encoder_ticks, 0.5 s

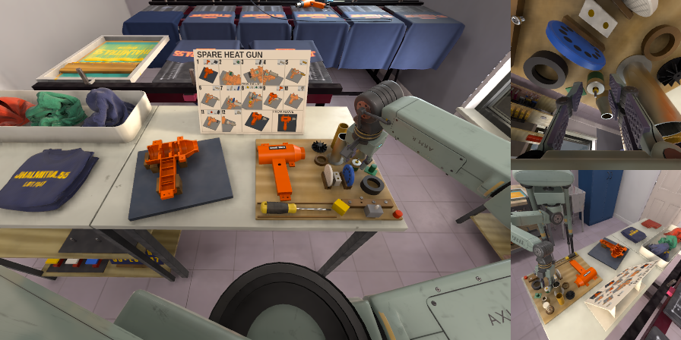R joints 67 103 -89 110 -95 82 -102, 748 -130 66, 26 -17 -95, 55 83 0, 40. Torso joints 610. Base. Head 20 50. Camera 228 26 535, 60 22 -77, 34 -94 0
2808,3223,1038,3297,970,2985,887,40,610,0,0,2048,2275,2617

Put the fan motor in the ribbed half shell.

2806,3212,1020,3303,951,2972,895,40,610,0,0,2048,2276,2617
